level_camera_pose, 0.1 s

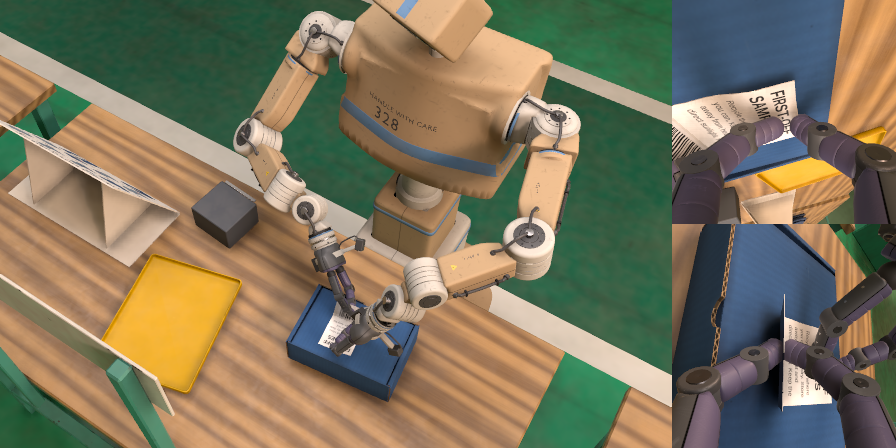R 35 1383 763, 38 53 -76, -30 -71 -64, 0, tips 0 -7 145, 0 5 146. L 6 1388 687, -52 85 8, -50 -22 -84, 3, tips 0 12 146, 0 -8 145. Base. Camera 2333, 0 81 58, 100 0 0
R509846441538553424470429436000t500500500i500500500 L502847422448585508450478416003t500500500i500500500 B500500500

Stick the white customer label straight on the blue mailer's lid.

R509845441538554425469431434001t500496500i500504500 L502849421449585508450478416014i500490506
